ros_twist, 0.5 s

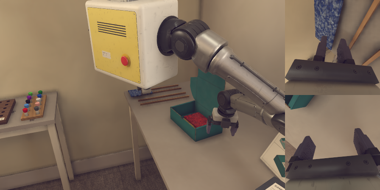R 251 -251 922, 7 20 -98, 64 -76 -11, 94. L 404 393 864, 35 62 -70, -34 -62 -71, 28. Base. Camera -615 -711 1565, 61 66 -44, 72 -69 -6

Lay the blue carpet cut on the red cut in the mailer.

right_twist: {linear: {x: 0.000, y: 0.000, z: 0.000}, angular: {x: 0.00, y: 0.00, z: 0.00}}
right_gripper: {position: 0.094}
left_twist: {linear: {x: 0.039, y: 0.074, z: -0.077}, angular: {x: 0.00, y: 0.00, z: 0.02}}
left_gripper: {position: 0.028}
cmd_vel: {linear: {x: 0.000, y: 0.000}, angular: {z: 0.000}}
